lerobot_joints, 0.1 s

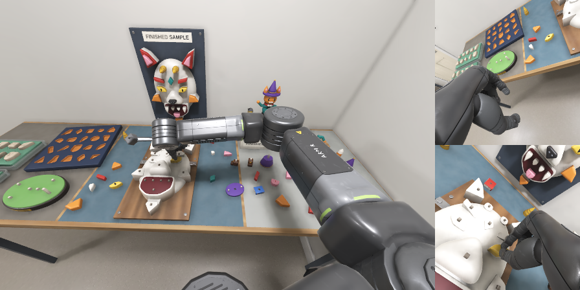R joints 88 18 -92 92 48 -86 91, 545 -24 96, 2 0 -100, 97 -24 1, 0, tips 15 39 124, 17 52 126, 6 43 68, -10 41 60, -21 40 54. L joints 86 117 -64 136 93 -67 23, 273 420 224, 0 0 -100, -100 0 0, 24, tips 15 -20 124, 15 -74 125, 6 -44 74, -10 -40 66, -21 -39 59. Torso joints 292. Base. Camera 87 -27 549, 69 -27 -68, -35 -94 2
{"right_j1.pos": 88.0, "right_j2.pos": 17.5, "right_j3.pos": -92.0, "right_j4.pos": 91.9, "right_j5.pos": 48.0, "right_j6.pos": -86.2, "right_j7.pos": 90.8, "right_grip.pos": 0, "right_thumb_x.pos": 14.8, "right_thumb_y.pos": 39.0, "right_thumb_z.pos": 123.9, "right_index_x.pos": 16.8, "right_index_y.pos": 52.2, "right_index_z.pos": 125.8, "right_middle_x.pos": 6.2, "right_middle_y.pos": 43.5, "right_middle_z.pos": 67.5, "right_ring_x.pos": -9.6, "right_ring_y.pos": 41.1, "right_ring_z.pos": 60.3, "right_little_x.pos": -21.1, "right_little_y.pos": 40.0, "right_little_z.pos": 54.5, "left_j1.pos": 85.7, "left_j2.pos": 117.5, "left_j3.pos": -64.3, "left_j4.pos": 136.4, "left_j5.pos": 93.0, "left_j6.pos": -66.9, "left_j7.pos": 22.8, "left_grip.pos": 25, "left_thumb_x.pos": 14.9, "left_thumb_y.pos": -19.5, "left_thumb_z.pos": 124.2, "left_index_x.pos": 15.2, "left_index_y.pos": -74.3, "left_index_z.pos": 125.1, "left_middle_x.pos": 6.3, "left_middle_y.pos": -43.7, "left_middle_z.pos": 74.3, "left_ring_x.pos": -10.0, "left_ring_y.pos": -40.0, "left_ring_z.pos": 66.0, "left_little_x.pos": -21.4, "left_little_y.pos": -39.1, "left_little_z.pos": 59.4, "t1.pos": 291.6, "forward.pos": 0.0, "left.pos": 0.0, "turn_left.pos": 0.0}

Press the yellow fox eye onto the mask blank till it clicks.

{"right_j1.pos": 88.8, "right_j2.pos": 24.2, "right_j3.pos": -92.0, "right_j4.pos": 100.9, "right_j5.pos": 49.0, "right_j6.pos": -86.2, "right_j7.pos": 89.7, "right_grip.pos": 12, "right_thumb_x.pos": 15.2, "right_thumb_y.pos": 26.3, "right_thumb_z.pos": 124.5, "right_index_x.pos": 15.2, "right_index_y.pos": 67.5, "right_index_z.pos": 126.1, "right_middle_x.pos": 6.2, "right_middle_y.pos": 43.5, "right_middle_z.pos": 73.7, "right_ring_x.pos": -9.6, "right_ring_y.pos": 39.0, "right_ring_z.pos": 64.0, "right_little_x.pos": -20.5, "right_little_y.pos": 38.7, "right_little_z.pos": 56.7, "left_j1.pos": 85.8, "left_j2.pos": 117.9, "left_j3.pos": -64.7, "left_j4.pos": 136.9, "left_j5.pos": 92.7, "left_j6.pos": -66.5, "left_j7.pos": 22.9, "left_grip.pos": 25, "left_thumb_x.pos": 14.6, "left_thumb_y.pos": -19.5, "left_thumb_z.pos": 124.2, "left_index_x.pos": 15.6, "left_index_y.pos": -74.1, "left_index_z.pos": 125.2, "left_middle_x.pos": 6.3, "left_middle_y.pos": -43.7, "left_middle_z.pos": 75.0, "left_ring_x.pos": -10.0, "left_ring_y.pos": -40.0, "left_ring_z.pos": 65.3, "left_little_x.pos": -20.7, "left_little_y.pos": -38.6, "left_little_z.pos": 59.5, "t1.pos": 294.6, "forward.pos": 0.1, "left.pos": 0.0, "turn_left.pos": 0.0}
